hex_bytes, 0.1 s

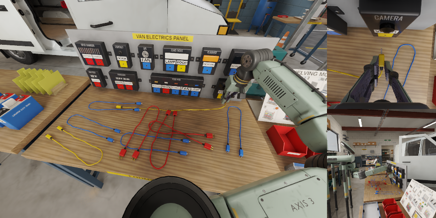R 332 421 481, 2 97 25, 99 1 -12, 13. Base. Head 8 46. Camera 530, 0 72 70, 100 0 0

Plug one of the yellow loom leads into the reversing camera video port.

81D80C8857FB7FB811FFF800800800800800
